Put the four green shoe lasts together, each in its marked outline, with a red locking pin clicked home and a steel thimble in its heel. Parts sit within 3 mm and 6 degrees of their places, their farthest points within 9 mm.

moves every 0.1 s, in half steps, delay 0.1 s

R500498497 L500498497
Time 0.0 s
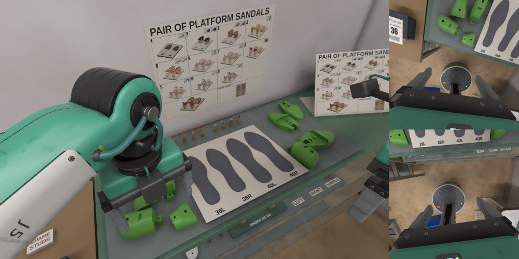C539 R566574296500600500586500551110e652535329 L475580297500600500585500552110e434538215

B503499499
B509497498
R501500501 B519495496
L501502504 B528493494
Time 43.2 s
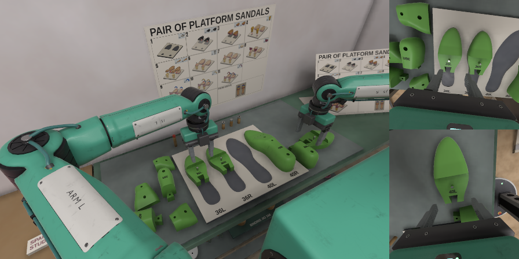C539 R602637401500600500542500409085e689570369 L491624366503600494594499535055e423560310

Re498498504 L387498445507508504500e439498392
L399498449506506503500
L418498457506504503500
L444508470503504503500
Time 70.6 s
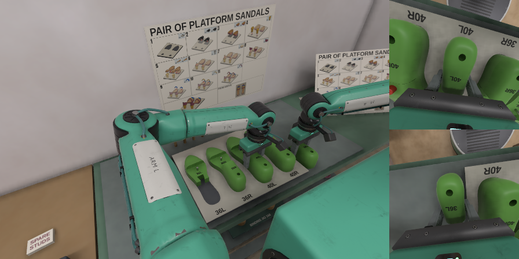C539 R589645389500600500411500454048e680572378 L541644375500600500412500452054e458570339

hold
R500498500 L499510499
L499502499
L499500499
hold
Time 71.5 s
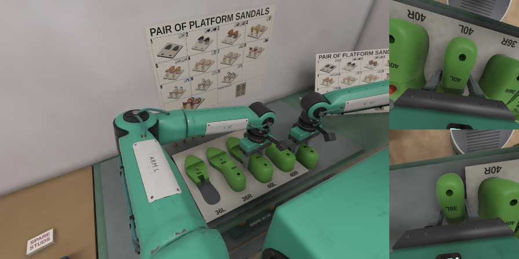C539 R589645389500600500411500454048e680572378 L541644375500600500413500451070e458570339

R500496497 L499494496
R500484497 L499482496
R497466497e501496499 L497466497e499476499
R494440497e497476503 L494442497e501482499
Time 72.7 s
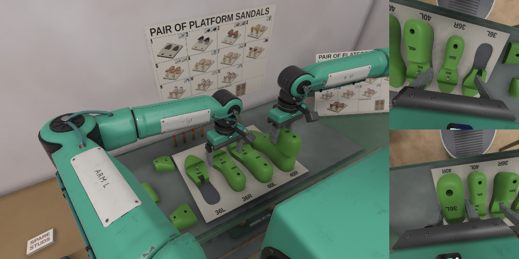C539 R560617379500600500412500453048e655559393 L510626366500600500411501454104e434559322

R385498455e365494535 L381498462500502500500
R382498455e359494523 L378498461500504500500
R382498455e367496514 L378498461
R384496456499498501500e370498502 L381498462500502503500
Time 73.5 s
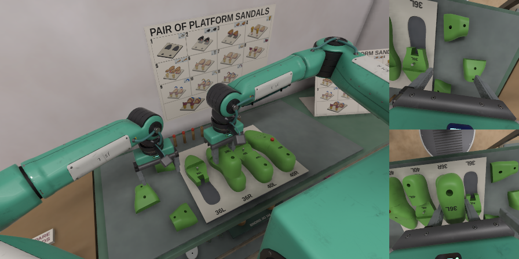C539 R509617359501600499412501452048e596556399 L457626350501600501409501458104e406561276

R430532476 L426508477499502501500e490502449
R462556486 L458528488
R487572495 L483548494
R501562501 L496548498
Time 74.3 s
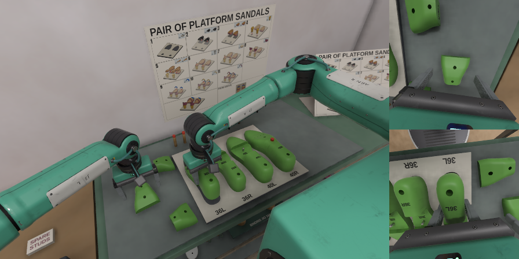C539 R495634354500600500413500451048e578566395 L443638345500600500409500459104e403566264

hold
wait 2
R506496500
R507496502 L503496497
R506496500
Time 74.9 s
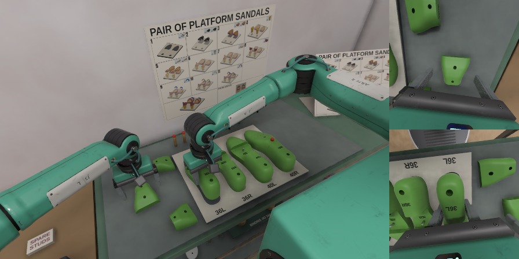C539 R495635354500600500413500451048e578566395 L443638345500600500409500459104e403566264

L504498499
hold
hold
R504502499 L503506497
R507506499499502501500 L503514494
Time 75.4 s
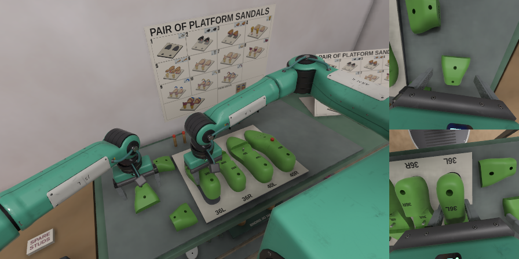C539 R496634354500600500413500451048e578566395 L443638345500600500409500459104e403566264

R504508499 L502524496
R503506500 L501530499
R501502499 L503532500
R500500497 L504530499
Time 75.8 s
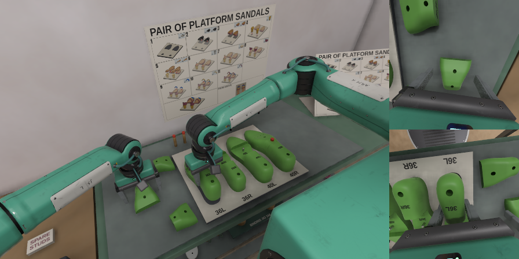C539 R496636354500600499412500452048e579567395 L443643345500600500409500459104e403568264

R499500496 L503522497
R499500496 L501514499
R501502499 L501506499
R504502502
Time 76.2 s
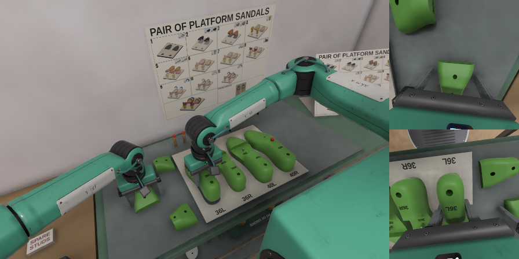C539 R495637354500600500412500452048e578567395 L443649345500600500409500459104e403571265

R506502500
hold
hold
R503506500 L503498500500500500460
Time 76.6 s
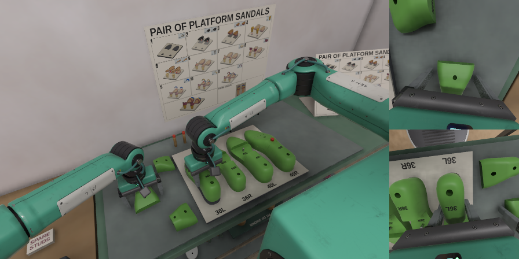C539 R496637354499600500412499452048e578567395 L443649345500600500409500459104e403571265

R501514499 L503498500500500500460
R501518499 L501498499501500501460
R501518501 L501498499501500501490
R501520501 L501498499500500500490
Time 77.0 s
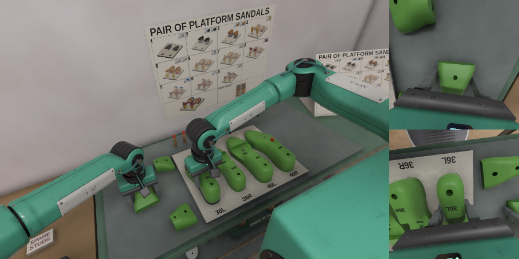C539 R495639354500600500412500452048e578569395 L443649345500600500409500459079e403571265

R503520500 L501498501500500500490
R503520500 Le501494507
R503520500
R503518500
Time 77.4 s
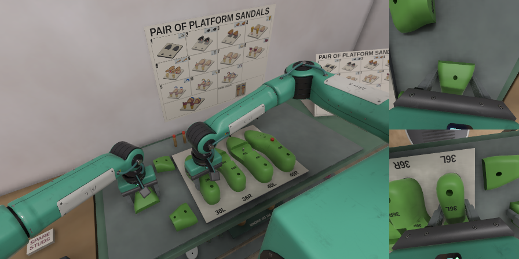C539 R495643354500600500412500452048e578570395 L443649345500600500409501459079e403570265

R503516500 L501498499
R503508500
R503502500
R503500500
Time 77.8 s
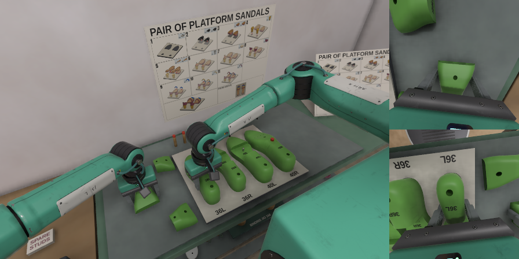C539 R495643354500600500412500452048e577570395 L443649345500600500409501459079e403570265

hold
hold
R503500500500500500516
hold
R501500499
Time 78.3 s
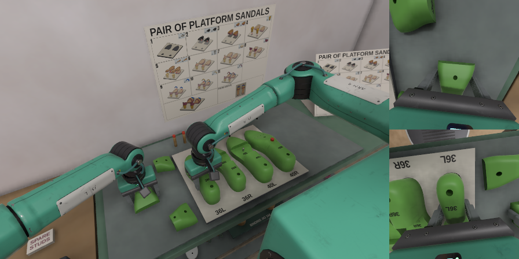C539 R495643354500600500412500452058e578570395 L443649345500600501409501459079e403570265

hold
hold
hold
R503490497
R501478499
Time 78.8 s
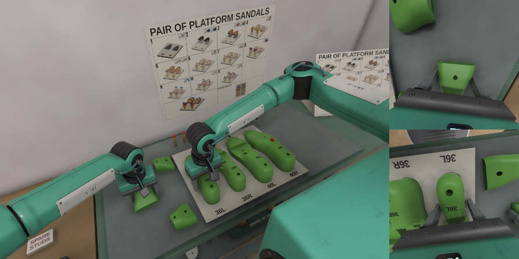C539 R495643354500600500412500452064e577571395 L443649345500600501409500459079e403570265

R504458502 L507490502500506500500
R506434503500498500500 L517478506500514500500
R515418513501490501500 L534456512500530500500
R532414531500478500500 L552432523500548500500
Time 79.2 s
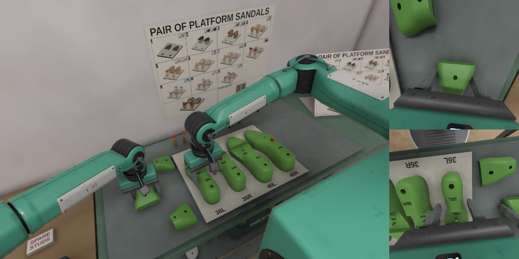C539 R496632355500600500413500451064e579566395 L445646346501600500406501467079e403569266

R552416552500464500467 L571418532499566501500
R570424571500450500500 L585416538499580501500e521460574
R580444581500442500500 L591434541500586500500
R583466584500438500500 L592456542500588500500
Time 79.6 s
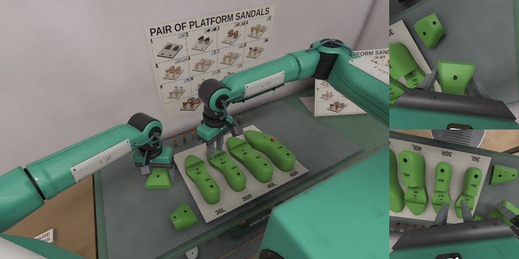C539 R508614368500600500432500426031e593557399 L461629353500600500402500520079e406562277

R583484584500438500500 L591478541500590500500
R583496584501438499500 L591492541500590500500e542494585
R583500584501436499500e592512501 L592498539500590500500e547496585
R584498586501436499500e589506495 L592498539500588500500e553500585
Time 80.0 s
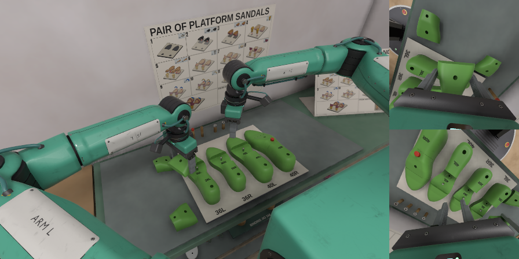C539 R526612387500600500474500404031e616558401 L480626363499600500437500578079e414559296

R584498586500438500500 L591498541501588499500
R584500586500438500500 L590500539501590499500
R581498586501436499500 L590496539500590500500
R581498586501436499500 L590496539500590500500
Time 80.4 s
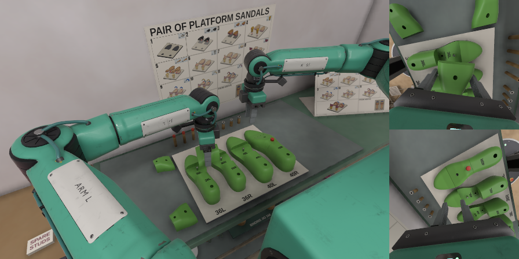C539 R544612407499600499521500402031e636560399 L500626372500600500500500600079e426560314

R581498586501436499500 L590498539500590500500
R580498584501438499500 L588498538501588499500
R579498580501440499500e543500484 L588498538501588499500
R573498574501444499500 L584498536500584500500e575504550
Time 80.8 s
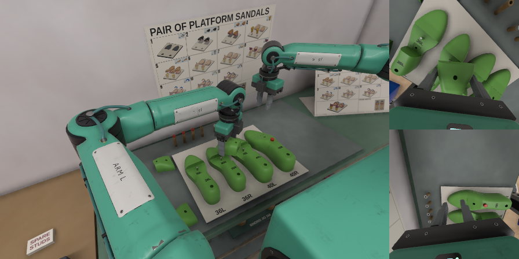C539 R562612426500600500563500423031e649562396 L520626381500600500563500577079e442562329

R556496559501454499500 L571498529500572500500e565504540
R537496539500468500500 L553498521501556499500e553506530
R517498517500482500500 L531498512501534499500e532502516
R504498504 L513498505501516499500e515500507
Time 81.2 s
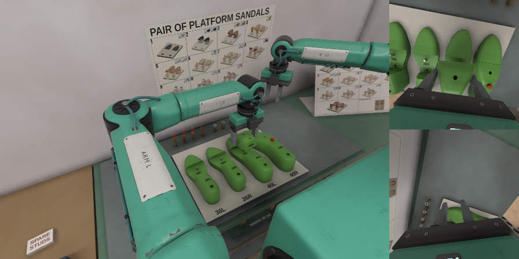C539 R574612438499600499583500445031e655562393 L535626388499600500592501538079e456563338

L503504500e507510504
L500514497500502500500e501516501
L499514496e506508503
L500506497e506504503
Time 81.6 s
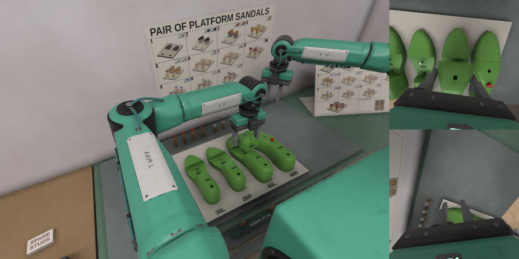C539 R574612438500600500584500446031e656562393 L535628389500600500594500534079e458564339

hold
hold
R499498496
L497498497
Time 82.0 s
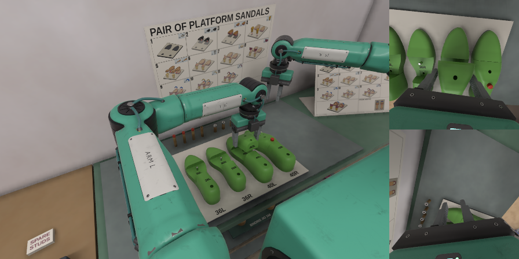C539 R574612438500600500584500446031e656562393 L536629389500600500594500534079e458564339

hold
R496496496 L496498496
R494496494 L494498494
hold
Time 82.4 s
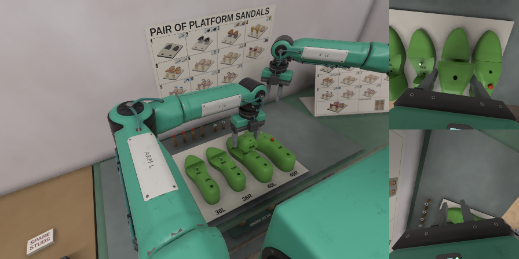C539 R574612438500600500584500446031e655562393 L535629388500600500594500534079e458564339

hold
hold
L499502499
L497508497500498500500
L497514497
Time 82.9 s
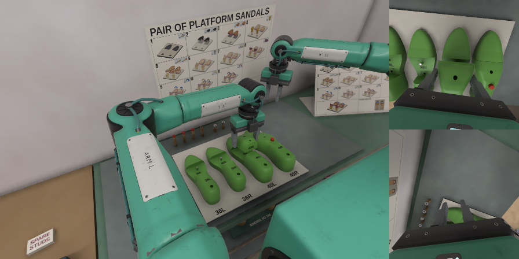C539 R573612438500600500584500446031e655562393 L535629388500600500594500534079e457564339

L499518496
L500520494
L502522493
L502520496
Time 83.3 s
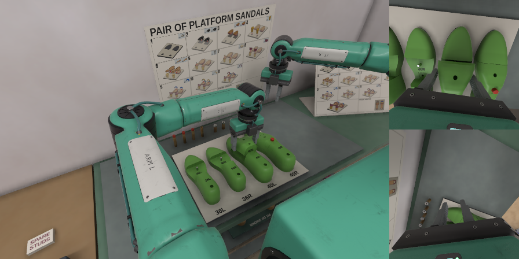C539 R573612438500600500584500446031e655562393 L535634388500600500594500535079e457567339

L500516497
L499510499
L499506499
hold
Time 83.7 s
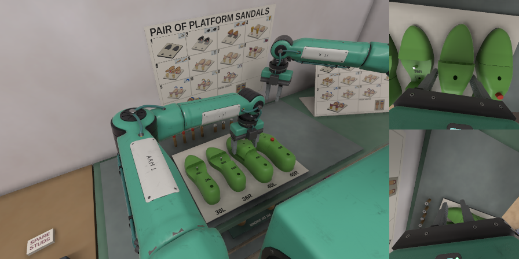C539 R573611438500600500584500446031e655562393 L535637388500600500594500534079e458569339

hold
L499510499
L499518499
L497520497
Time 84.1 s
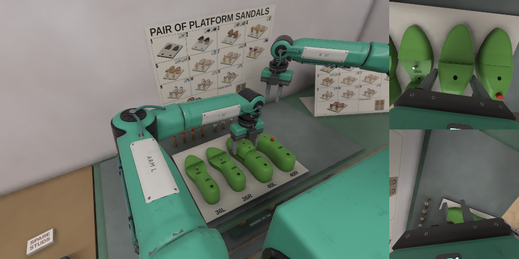C539 R573611438500600500584500446031e655562393 L535638388500600500594500535079e458569339

L497518497
L497518497
L497518497
L497518497500500500500
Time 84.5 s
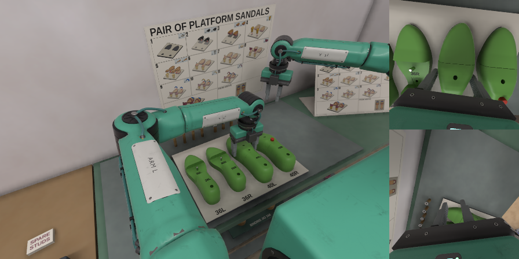C539 R573611438500600500584500446031e655562393 L535641388499600500594501534079e458570339

L497516497
L497508497
L497502497
L497500497
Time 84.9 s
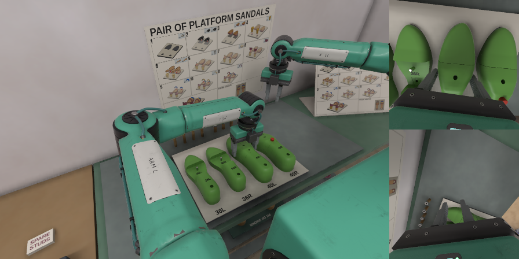C539 R573612438500600500584500446031e655562393 L535641388499600501594500534079e458570339

hold
hold
hold
L497500497500500500516
hold
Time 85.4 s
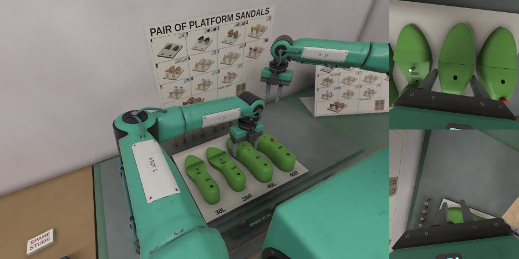C539 R573611438500600500584500446031e655562393 L535641388499600500594500534079e458570339

hold
hold
L500496497
L500484497
L496466498500498500500
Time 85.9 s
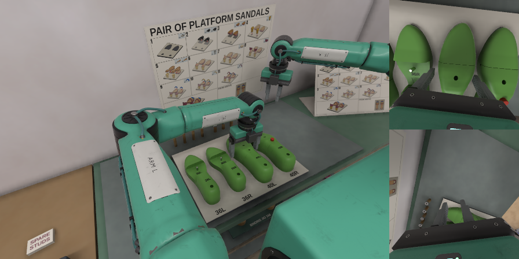C539 R573611438500600500584500446031e655562393 L535641388499600500594501534095e458570339

L483446497500490500500
L465436495500480500500
L431450494500462500500
L404474492500446500500
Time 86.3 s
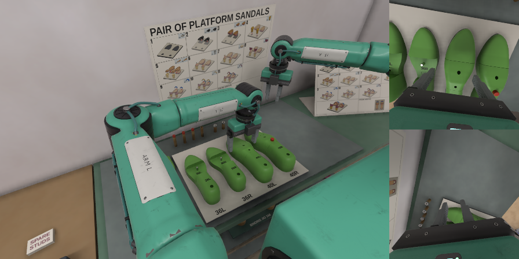C539 R573612438500600500584500446031e655562393 L531631388499600500591501542095e454565337

L384488491500436500500
L376496491500430500500
L374500493500428500500
L376498491500428500500
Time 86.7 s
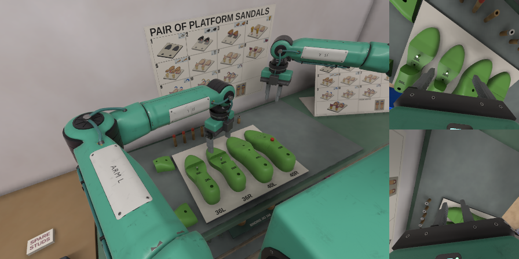C539 R573611438500600500584500446031e655562393 L507627386499600500562500578095e438563326

L376498491500430500500e439498439
Re496504501 L374498490500430500500e446494441
L376500488500430500500
L380500490500432500500
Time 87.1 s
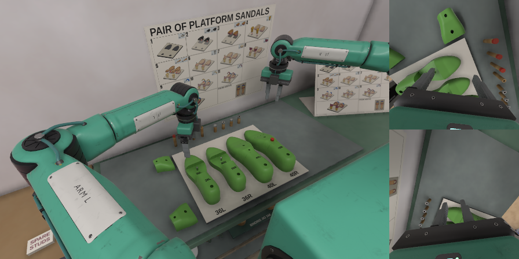C539 R573611438500600500584500446031e655562393 L480627385500600500512500599095e424562312

L398498495501442501500
L422506494501454501500
L455526496500474500500
L480544497500488500500
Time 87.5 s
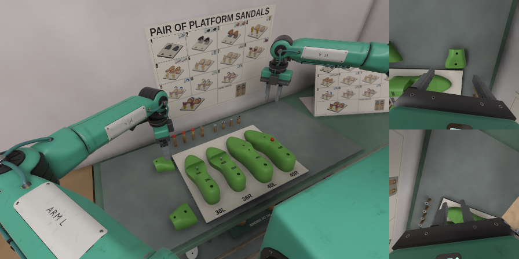C539 R573611438500600500584500446031e655562393 L457628383500600500468500595095e416563301

L494546497
L499536499
L501520499
hold
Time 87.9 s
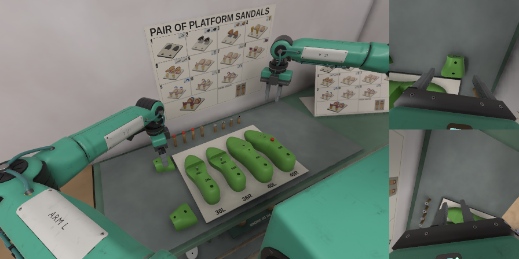C539 R573611438500600500584500446031e655562393 L455637383500600500462500593095e416568300

hold
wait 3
L501498499
hold
hold
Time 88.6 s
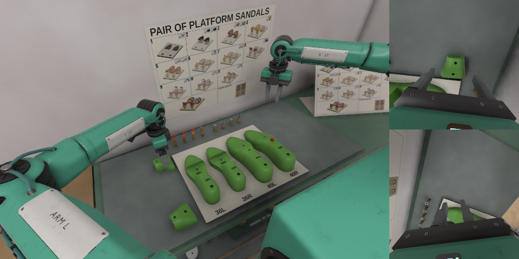C539 R573611438500600500584500446031e655562393 L455638383500600500463500593095e416568300

hold
L501506499
L501514499
L500524497
L500532497
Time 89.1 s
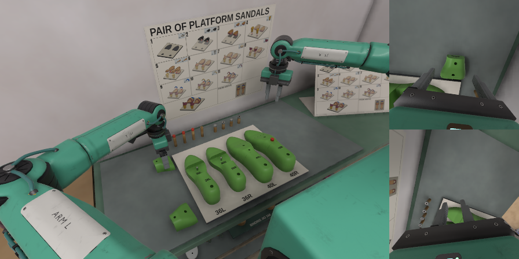C539 R573611438500600500584500446031e655562393 L455640383500600500463500593095e416569301

L501534499e505512509
L501528499
L500520497
L500514497
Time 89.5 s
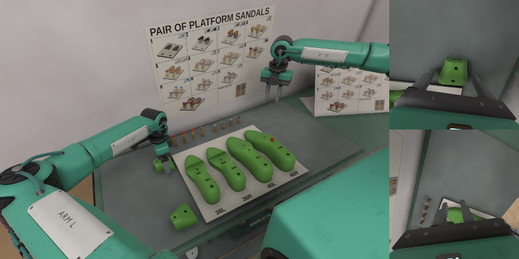C539 R573612438500600500584500446031e655563393 L455647383500600500463500593095e416571301

hold
hold
hold
L501498499500500500460
L501500499500500500460
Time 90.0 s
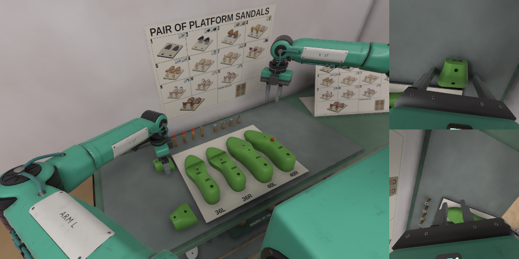C539 R573611438500600500584500446031e655563393 L455649383500600500463500593095e416572301

L500500497500500500460
L500498497500500500490
L500492497500500500490
L502480496500498500490
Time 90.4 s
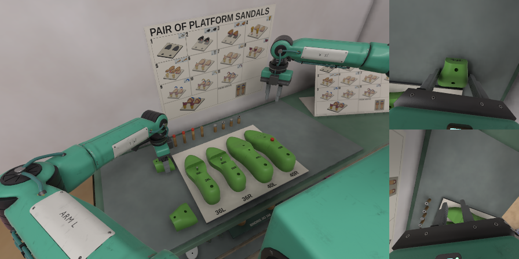C539 R573611438500600500584500446031e655563393 L455649383500600500463500593072e417572302

L509460495500488500500
L520438489501474501500
L533422482501456501500
L549418473500438500500
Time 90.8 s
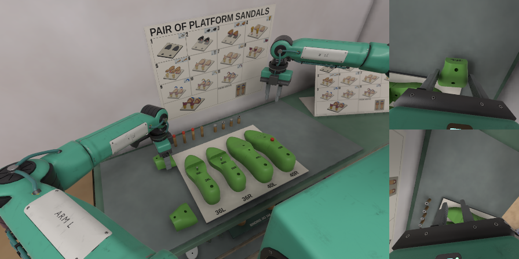C539 R573612438500600500584500446031e655563393 L457641382500600500454500589072e416569301

L559430469499426499500
L563454468499418499500e507470507
L565474466501414499500
L565488466500414500500
